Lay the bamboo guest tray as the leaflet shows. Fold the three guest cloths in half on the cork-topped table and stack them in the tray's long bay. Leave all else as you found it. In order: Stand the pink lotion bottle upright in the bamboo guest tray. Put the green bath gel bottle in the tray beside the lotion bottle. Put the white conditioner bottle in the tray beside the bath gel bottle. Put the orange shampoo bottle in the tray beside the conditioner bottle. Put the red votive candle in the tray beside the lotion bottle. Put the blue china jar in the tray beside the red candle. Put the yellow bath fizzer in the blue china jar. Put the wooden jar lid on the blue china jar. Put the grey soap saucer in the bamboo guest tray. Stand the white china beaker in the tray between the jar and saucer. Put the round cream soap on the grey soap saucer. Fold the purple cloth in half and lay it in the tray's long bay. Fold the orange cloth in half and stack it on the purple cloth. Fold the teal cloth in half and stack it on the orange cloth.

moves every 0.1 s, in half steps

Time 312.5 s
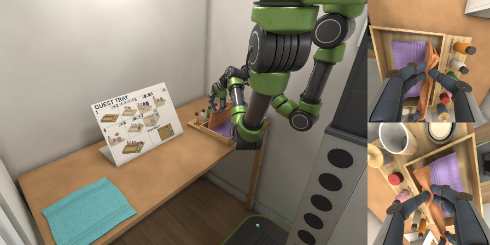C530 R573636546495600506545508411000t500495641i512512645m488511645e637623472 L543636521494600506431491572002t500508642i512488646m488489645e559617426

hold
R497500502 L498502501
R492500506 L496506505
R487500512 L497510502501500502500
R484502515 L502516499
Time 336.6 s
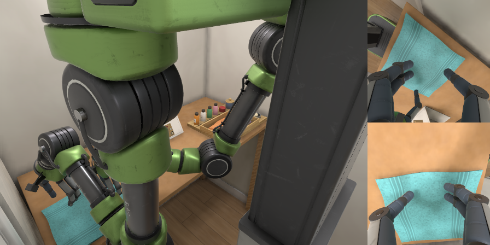C530 R429658400502600499569498428060t500461645i512538646m488538646e525616394 L402637374501600500404500529060t500539645i512462646m488462646e478623322

R497528492498500501500
R499516496
hold
R503502500
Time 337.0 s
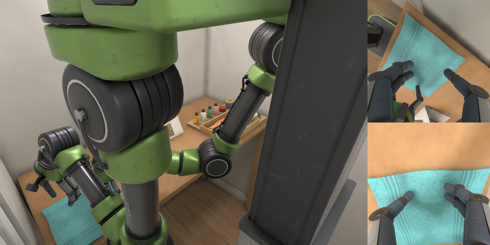C530 R428662399502600499569498428060t500461645i512538646m488538646e525615393 L402637374500600500404500529060t500539645i512462646m488462646e478623322

hold
hold
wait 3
R504498502 L505498504
hold
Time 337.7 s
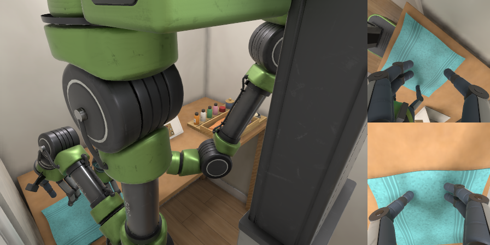C530 R428662399502600499569498428060t500461645i512538646m488538646e525616393 L402637374501600500404500529060t500539645i512462646m488462646e478623322

hold
hold
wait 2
R503506500
R503512500
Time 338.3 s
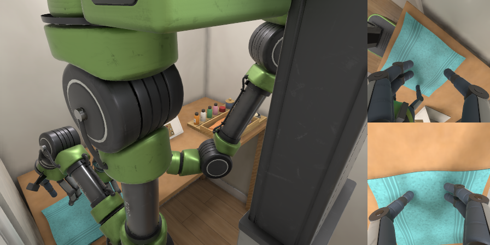C530 R428662399502600499569498428060t500461645i512538646m488538646e525616394 L402637375501600500404500529060t500539645i512462646m488462646e478623322

R503514500
R503512500
R503508500
R503508500t500499500
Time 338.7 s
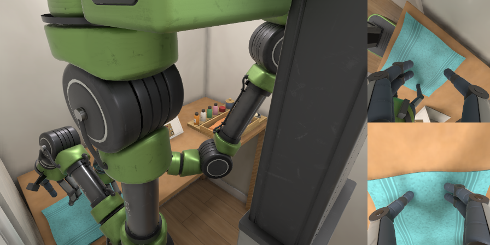C530 R428664399502600499569498428060t500461645i512538646m488539646e525616394 L402637375500600500404500529060t500539645i512462646m488462646e478623322

hold
R503506500
R503504500
hold
Rt500498500
hold
Rt500498501m500499501
hold
Rt500497501
Rm500499500
R503504500
Rt500497500
R504504502 L503500500
R508504504 L505502504500502500500
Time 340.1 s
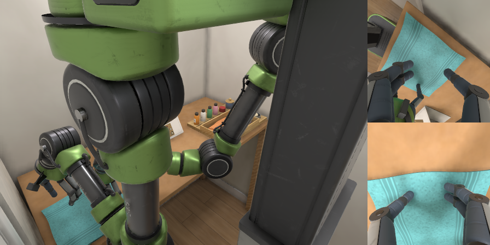C530 R428664399502600499569498428060t500461646i512538646m488538647e525616394 L402637375500600500404500529060t500539645i512462646m488462646e478623322

R512504509i500501501 L509504506500504500500
R518504514t500497500 L513506510500506500500
R524504519t500497500 L517506512498508501500
R530504523 L519506516498508501500
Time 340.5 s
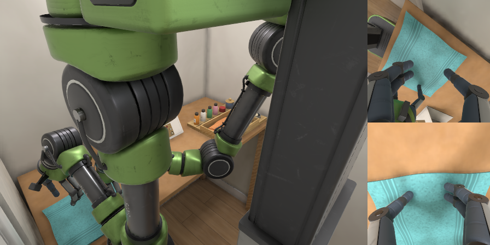C530 R429664401501600499569498428061t500460645i512538647m488538647e527616394 L404638376501600500405500532060t500539645i512462646m488462646e479623322

R527504522 L518504514500508500500
R520504517i500501500
Rm500501500
hold
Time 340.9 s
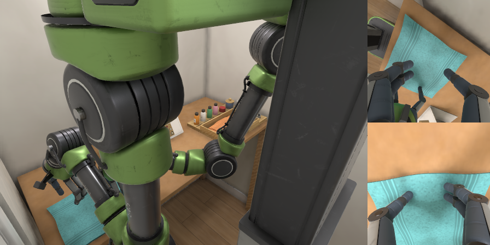C530 R432664403501600498569498428061t500459645i512538647m488537647e529617395 L406639378501600500406501535060t500539645i512462646m488462646e480623321

R507504502t500499501 L503498500
hold
R508504504t500499500 L504498502
R520504513m500502500 L512500509500504500500
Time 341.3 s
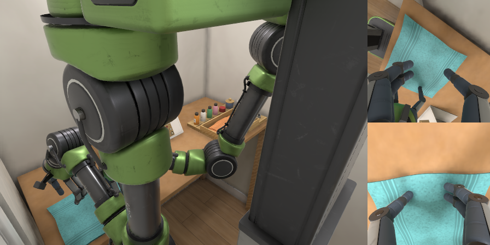C530 R432664403501600499569498428061t500460646i512538647m488538647e529617395 L406639378501600500406501535060t500539645i512462646m488462646e480623321

R531506522 L519504516500508500500
R539504529t500499500 L526504521500512503500
R541504532t500499500i500502499 L528506524500514503500
R541506535t500500501 L528504524500514500500
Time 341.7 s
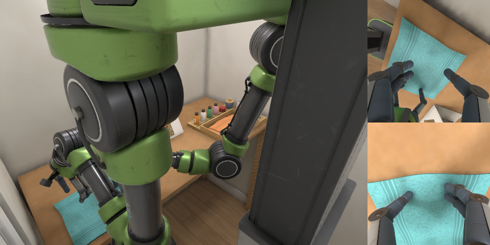C530 R437664408501600499569498428061t500460645i512538646m488538647e534619396 L409640381500600500409500541060t500539645i512462646m488462646e481623320

R540506533502500499500t500501500 L528506524500514500500
R540504533 L528506524500514500500
R540504533 L529506526500514500500
R540506533t500499500i500501501 L529506526500514500500
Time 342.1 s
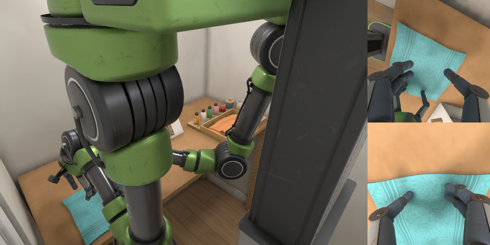C530 R442664412501600499569498428061t500461645i512539646m488539646e539620397 L413641385500600500413500548060t500539645i512462646m488462646e481623320

R538506531 L529506526500514500500
R540504533i500500501 L531506524500514500500
R540506533 L531506524500514500500
R540506533 L529506526500512500500
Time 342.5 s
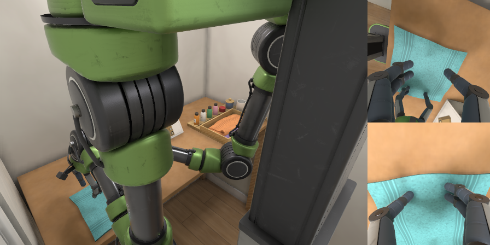C530 R447664417501600499569498428061t500461645i512539647m488539646e543621398 L418642389500600500417500555060t500539645i512462646m488462646e482623319

R540506533 L528504524502512499500
R540504533 L528504524502512499500
R540506533 L528506524500514500500
R541506532 L529506526500514500500
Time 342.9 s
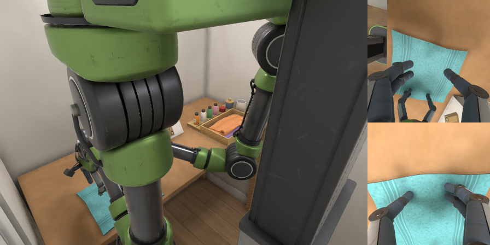C530 R452664422501600499569498428061t500461645i512539647m488539646e548622398 L422643393500600500421500561060t500539645i512462646m488462646e482623319

R540506533m500500501 L529506526500514500500
R541506532 L529506526500514500500
R540504533t500499500 L528506524500512500500
R538506531 L526506521499512498500
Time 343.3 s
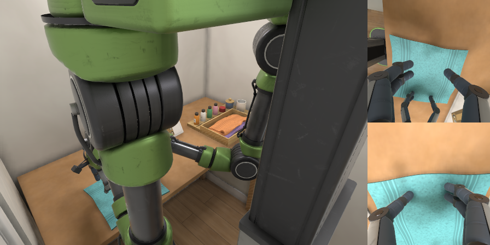C530 R458664427501600499569498428061t500461645i512539647m488538647e552622398 L426645397500600500426501567060t500539645i512462646m488462646e482623319

R536506528i500500501 L524506519499510498500
R531506524m500500499 L520506517500510500500
R528506521 L518506514500508500500
R524506519503500500500t500499501i500500499 L516506511500506500500
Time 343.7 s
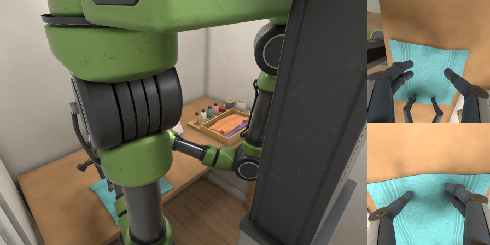C530 R461664430501600499569498428060t500460645i512538647m488538646e555623398 L429646400501600499429501571060t500539645i512462646m488462646e482623319

R522504516 L512506509500504500500
Rm500500501 L509504506
Rt500499500 L505500504500502500500
Ri500501501
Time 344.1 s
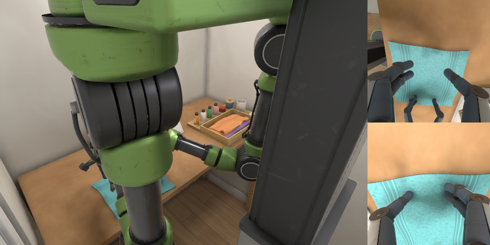C530 R463664432500600499569499428061t500460646i512538646m488538647e557623397 L431646401501600499431501572060t500539645i512462646m488462646e482623319

hold
Rm500501500
R507506502
L502504499
L502512499
L502524499
